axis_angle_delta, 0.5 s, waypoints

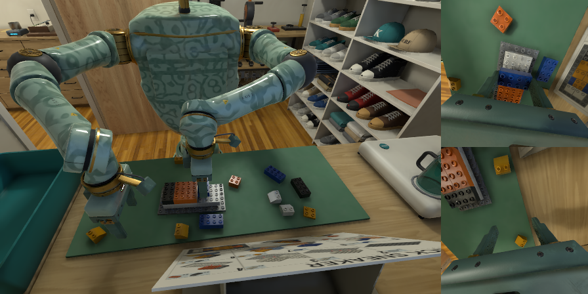R 603 -164 934, 0 0 -100, 100 -8 0, 71. L 511 19 920, 0 -1 -100, 100 -5 0, 62. Base. Camera 880 21 1366, -75 9 -65, 12 99 0

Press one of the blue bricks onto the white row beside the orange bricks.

left position: 0.1 -0.3 -2.0; rotation: 0.87 0.14 -0.46 1.1; gripper: 5.2
